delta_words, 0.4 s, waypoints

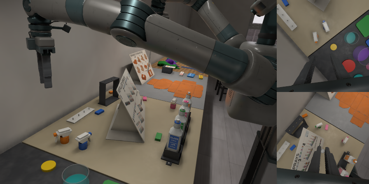R 84 117 1079, -3 94 35, 100 1 4, 13. L -322 244 659, 0 100 0, 63 0 -78, 49. Base. Camera 563, 3 36 93, 100 -9 0

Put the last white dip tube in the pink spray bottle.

R right 118 down 32 near 88 tipnear 1 cw 30 tipright 1 close 1 L away 1 tipaway 0 B500500501
